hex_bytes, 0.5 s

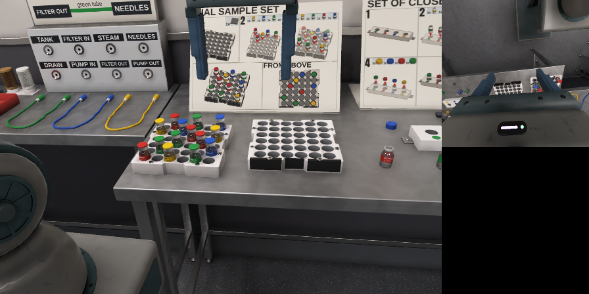R 18 133 404, 0 100 0, -98 0 18, 90. Base. Camera 426, -3 51 86, 100 6 0

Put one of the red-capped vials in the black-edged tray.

3C3A479F08008008005D1800800800
